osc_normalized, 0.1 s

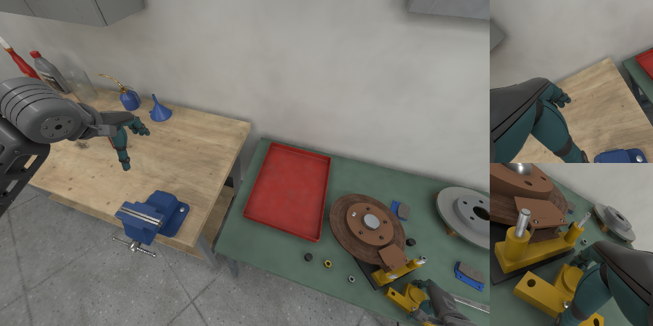R 310 -522 24, 0 1 -100, 82 -58 0, 94, tips 15 -8 124, 24 101 125, 6 101 125, -10 40 66. L 557 308 397, 0 0 -100, -100 0 0, 96, tips 15 12 123, 21 -106 124, 4 -106 125, -13 -107 122. Base. Camera 234 5 778, 61 4 -79, 7 -100 0

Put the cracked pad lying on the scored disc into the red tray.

[0.000, 0.006, 0.087, 0.000, 0.000, 0.014, -0.99, 0.000, 0.000, 0.000, 0.000, 0.000, 0.000, 0.000, 0.009, 0.000, 0.000, 0.000, 0.000, 0.000, 0.000, 0.000, 0.000, 0.000, 0.000, -1.00, 0.000, 0.000, 0.000, 0.000, 0.000, 0.000, 0.000, 0.000, 0.000, 0.000, 0.000, 0.000, 0.000, 0.000, 0.000]
